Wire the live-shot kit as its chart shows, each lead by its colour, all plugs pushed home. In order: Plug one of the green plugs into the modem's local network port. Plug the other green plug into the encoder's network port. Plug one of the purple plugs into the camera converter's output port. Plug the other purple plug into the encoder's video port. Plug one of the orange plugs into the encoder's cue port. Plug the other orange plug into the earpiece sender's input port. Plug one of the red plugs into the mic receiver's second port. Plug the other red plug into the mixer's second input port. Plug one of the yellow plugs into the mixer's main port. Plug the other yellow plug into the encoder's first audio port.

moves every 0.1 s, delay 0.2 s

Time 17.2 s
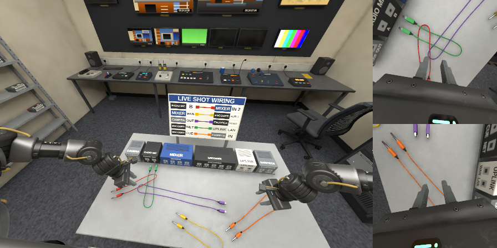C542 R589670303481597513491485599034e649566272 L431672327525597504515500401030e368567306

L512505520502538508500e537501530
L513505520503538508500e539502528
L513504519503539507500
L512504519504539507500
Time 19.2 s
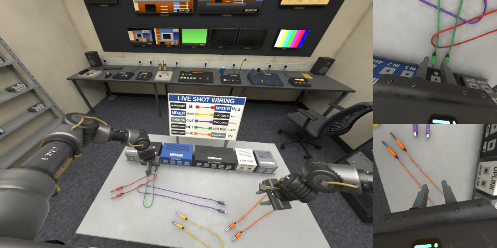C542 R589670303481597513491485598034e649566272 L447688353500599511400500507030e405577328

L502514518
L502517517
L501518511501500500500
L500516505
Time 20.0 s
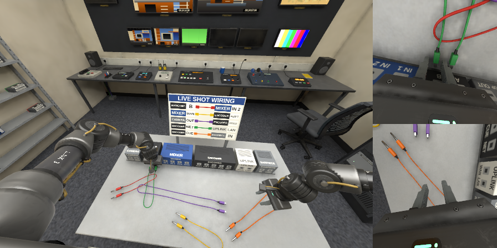C542 R589670303481597513491485599034e649566272 L448698360501599511400500507030e412585327

L500500499500500500470
hold
L500500500
hold
hold
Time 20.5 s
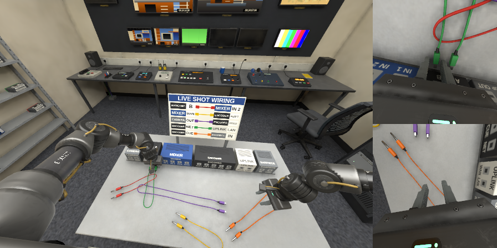C542 R589670303481597513491485599034e649566272 L448698360501599511400500507014e412585327

hold
L500499499
L500493498
L499484497
L499473495
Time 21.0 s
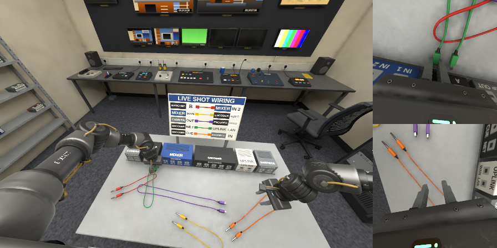C542 R589670303481597513491485599034e649566272 L448698360501599511400500507012e411584327

L499464492
L499456487
L498452484e481465501
L499449483499499500500e485463501
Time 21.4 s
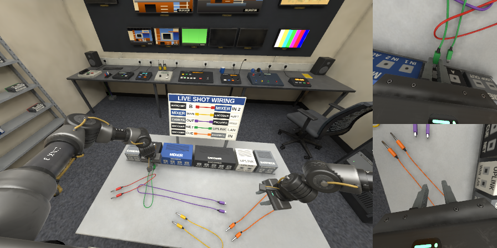C542 R589670303481597513491485599034e649566272 L448684357501599512400500507012e405575328

L500449484499498500500
L503448485499497500500
L505448487499495501500
L506448489499494501500
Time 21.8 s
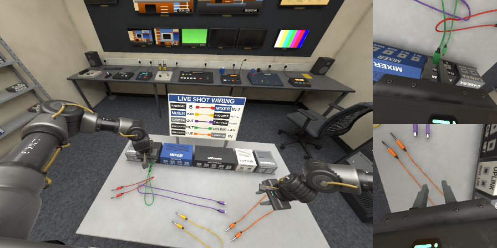C542 R589670303481597513491485599034e649566272 L448661350501599512400501503012e398561328

L508448490499493500500e502463500
L509447490499493500500
L509448490499493500500
L509447491500493500500e507462497
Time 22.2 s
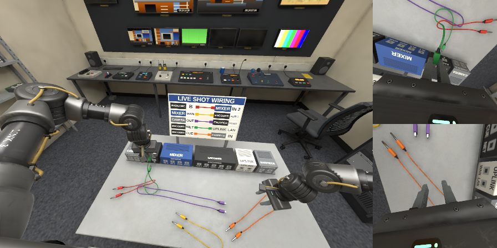C542 R589670303481597513491485599034e649566272 L451642346500599512400501495012e398546327

L509449491499493501500e509452495
L508451492499493501500e511453493
L507457492499494500500e509457490
L506466494499495500500e508463490
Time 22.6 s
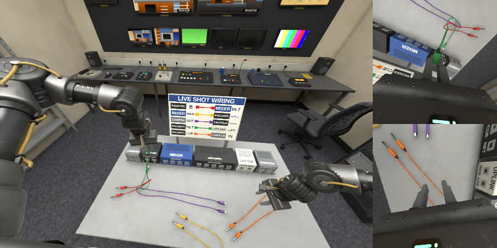C542 R589670303481597513491485599034e649566272 L454622343499599512401500486012e400529325

L504475496e507473492
L502487497500498500500
hold
hold
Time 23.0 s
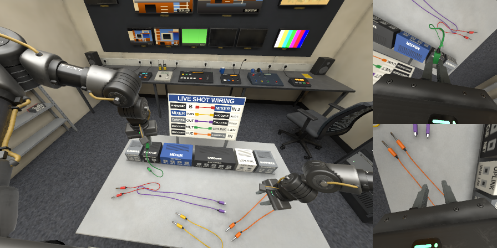C542 R589670303481597513491485598034e649566273 L456611341498599511402500481012e402518322

hold
hold
hold
L500499500
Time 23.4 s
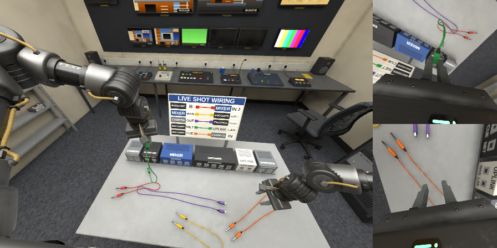C542 R589670303481597513491485599034e649566272 L456611341498599511402500480012e403518322

hold
hold
R491499499499503500503 L504507497501499496500
R481497499498507501500 L510514493502497490500
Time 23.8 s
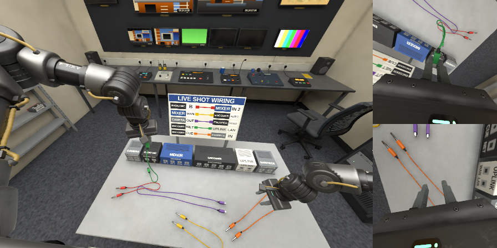C542 R589670303481597513492485599034e649566272 L456611341499599512402501480012e402518322

R467495499496511502500 L516525487503495484500
R457493498495515503500 L520532484505494478500
R446491497494518503500e468505545 L526540480507492473500
R442491497494520504500e461505548 L529542478508491470500
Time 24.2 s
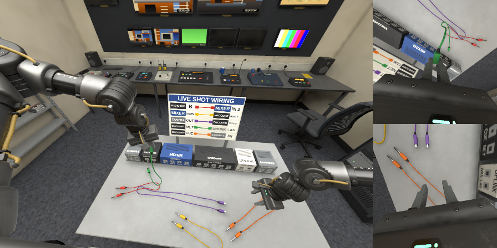C542 R577668302480597511506490599037e643568282 L462620336516597516405520475012e394529323

R445491498495520504500e460504545 L528539478509491472500
R452493497496518504500e462504537 L525535480509492475500e468575482
R457493497496516504500e464503531 L524531482509493477500e468579472
R462494497496514504500e466503527 L521528484509494479500e468584459
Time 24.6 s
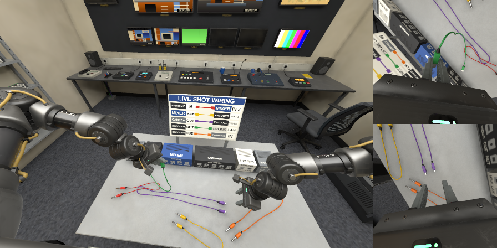C542 R554664301477597510535498594037e628570299 L475638327551580532425559470012e382557319

R464494498497513504500e468502523 L518525486508494482500e473586451
R465494498498513504500e469502520 L516525488508494483500e482583446
R464494498498513504500e466502520 L516526487509494482500e493580443
R463495498498513504500e463503520 L517528487511493482500
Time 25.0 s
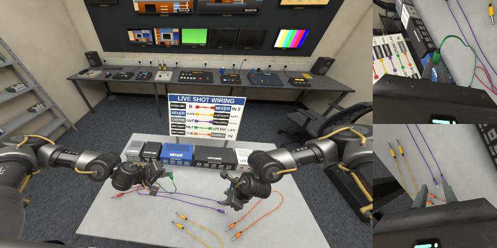C542 R541662300474596511550504586037e614571309 L482647322564564542442576471012e373589302

R461494498498514505500e460502519 L519530486512492481500
R456494499498516506500e453501518 L519531486512492481500
R447494501497519506500 L520531485513492481500
R444496504498518506500 L518528485512493483500
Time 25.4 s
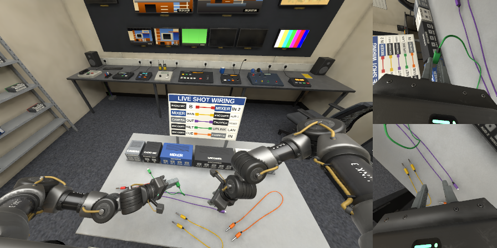C542 R524660300471595514566510575037e597572317 L489659317573540555466591478012e377617282

R449499508499515505500 L514521487510494487500
R462503510499511504500 L509513492506497492500
R475505511
R488504509500502501500
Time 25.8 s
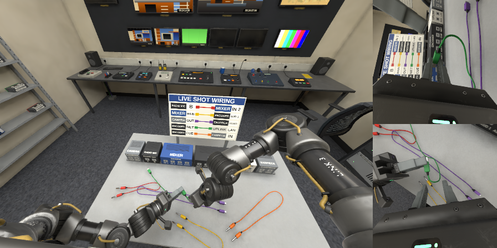C542 R505660302468593518580516558037e577573322 L496668312574518565485598489012e388631270

R495502505
hold
L500500499
hold
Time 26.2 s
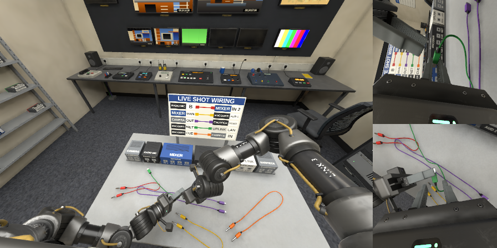C542 R501661305467593518580517557037e574575322 L496668312574518565486598489012e388631270

hold
hold
R498508502501502501500
R496517503501503502500e501515496
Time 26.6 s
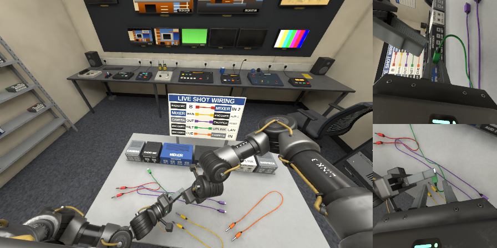C542 R501661305467593518580517557037e574575322 L496668312574518565486598489012e388631270

R495520503e500517495
R495517504501501501500
R496512502
R497507501
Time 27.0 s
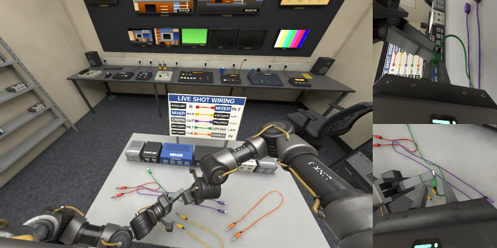C542 R499668306466592521582518555037e575581320 L496668312574518565486598489012e388631270

R498502501
R499500501500500500463
R500500500
hold
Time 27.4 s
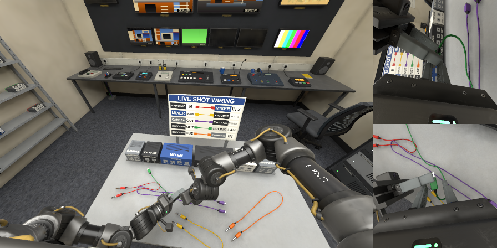C542 R498669306466592521582518555037e574583320 L496668312574518565486598489012e388631270

hold
hold
hold
L500499499500499500520
hold
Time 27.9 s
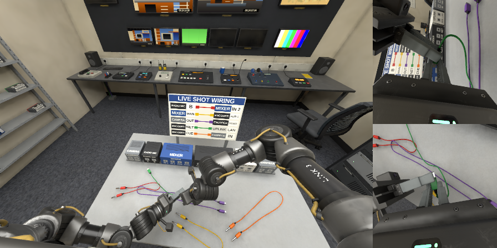C542 R498669306466592521582518555014e574583320 L496668312574518565486598489012e388631270

hold
hold
L498500499
L493499495
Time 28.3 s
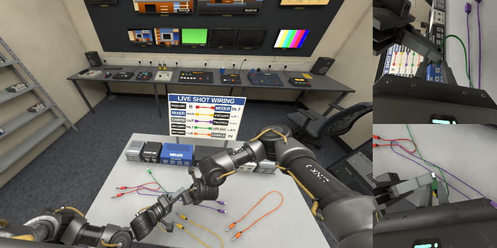C542 R498670306466592521582518555014e574583320 L496668311573518566486598489032e388632269

L485497489
L473495482499500500500
R501499499 L463494478498499501503
R509497498500502499500 L456496481495497502500e466478486
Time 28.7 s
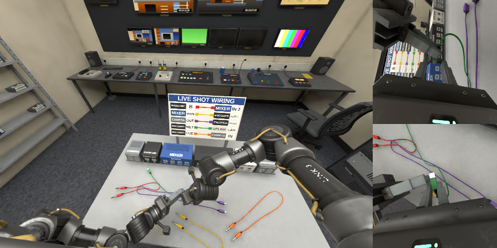C542 R498670306466592521582518555014e574583319 L490667307573518565486598489032e383629266

R519495498500503499500 L454497489493495502500e467475490
R534496501500506499500 L458500499489494502500
R547499505501509498500 L464502506487492502500
R558503509501511497500e547495491 L469502510484490502500
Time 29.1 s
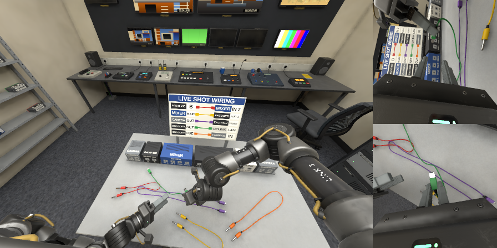C542 R506668306468592522584517551014e580581320 L473666302569527567484596478035e370620262

R563505511501512497500e553495485 L470502510481488501500
R567507512501513497500e559494480 L470502510478486500500
R567507513501513497500e558495474 L470503509476485499500
R567507514501514496500 L471503509474484498500
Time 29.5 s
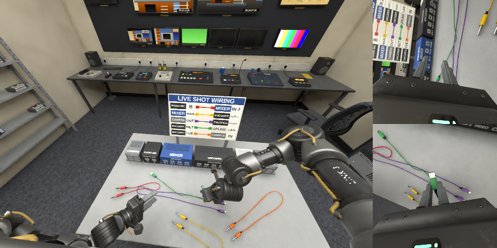C542 R533670311477593529593512534014e601579314 L458667307556548568490585448035e363611262

R566507514501514496500 L471503509474482496500
R567508514501514496500 L471503510473479494500
R567507514500513496500e546492465 L471502509474478494500
R564507514500512497500e538488468 L472502509475477494500
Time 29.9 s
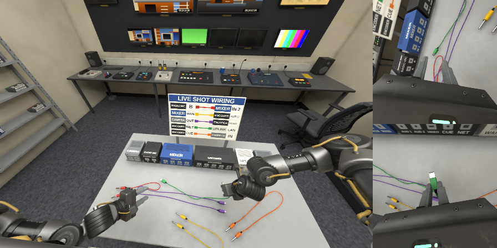C542 R557673316487593533598508518014e623577301 L447668310544566560509563423035e356599267

R560508514500512497500 L473502508475476494500
R557510517500512497500 L473503508476475494500
R555513520500511497500 L473503508476475495500
R548517524500509497500 L474503507476477495500
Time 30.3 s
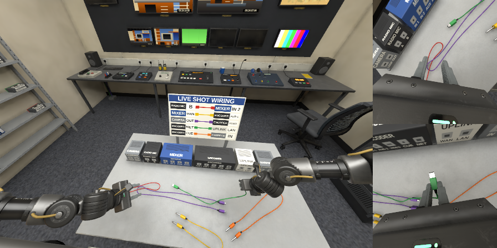C542 R584677323498594534600503499014e637574289 L435669314531583546545530416035e352586274

R538520528500507498500e500504499 L476503507478479495500
R525520526500505499500 L480503505481483496500e502483515
R513516522 L486502504486488497500
R505510513500501499500 L492501502491493498500
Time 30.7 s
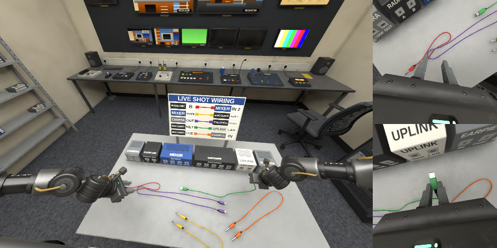C542 R597684333502594534600501490014e638575287 L426670316527591532566507426035e352577280

R501504506 L497501500
hold
L501500499500500500500
R500500499
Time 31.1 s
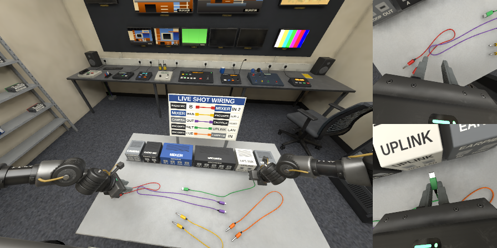C542 R599687336503594534599500490014e636577288 L425670317527593526571500430035e352575281

R500500500 L500500500
R500501503
R500501506501500500500
R500501508
